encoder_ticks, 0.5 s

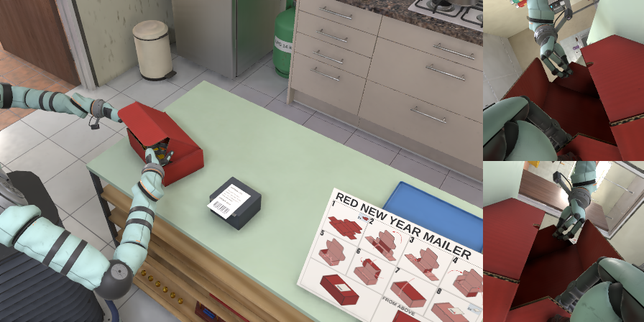R joints 36 55 -42 111 23 -1 -26, 549 -114 133, 92 26 -30, -15 92 36, 0, tips 10 27 103, 17 34 102, 4 39 102. L joints 36 51 -42 111 17 -8 -20, 550 92 134, 92 -24 -30, 13 93 -36, 0, tips 12 -26 103, 17 -34 102, 4 -39 101. Torso joints 235. Base. Camera 129 -1053 1102, 43 56 -71, 80 -60 1
2453,2679,1565,3306,2315,2031,1754,0,10,27,103,17,34,102,4,39,102,2454,2624,1573,3314,2246,1961,1818,0,12,-26,103,17,-34,102,4,-39,101,235,0,0,2048

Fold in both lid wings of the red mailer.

2443,2673,1560,3290,2292,2075,1732,0,18,60,85,13,10,83,5,30,95,2440,2618,1574,3301,2222,2006,1796,0,12,-28,103,17,-32,102,4,-38,101,235,0,0,2048
